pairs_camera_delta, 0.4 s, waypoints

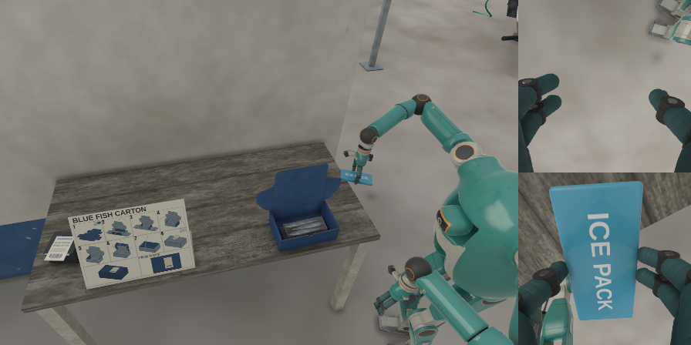R 464 12 1590, -2 72 69, 21 -67 71, 65, tips 0 -44 145, 12 38 146, -12 38 147. L 454 450 1124, -3 72 69, 97 -16 21, 87, tips 0 53 146, 12 -51 146, -12 -51 147. Base. Camera 1236, 2 -73 -69

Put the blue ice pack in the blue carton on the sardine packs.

R: position x=+0 y=-1 z=+0 rotation rx=+0.0 ry=+0.0 rz=+0.0 grip=-15 thumb thumb_x=+0 thumb_y=+12 thumb_z=-1 index index_x=+0 index_y=-10 index_z=-1 middle middle_x=+0 middle_y=-10 middle_z=-1 | L: position x=+0 y=+0 z=+0 grip=+1 thumb thumb_x=+0 thumb_y=+0 thumb_z=+0 index index_x=+0 index_y=+0 index_z=+0 middle middle_x=+0 middle_y=+0 middle_z=+0 | base forward=+41 left=+68 turn_left=-8.5
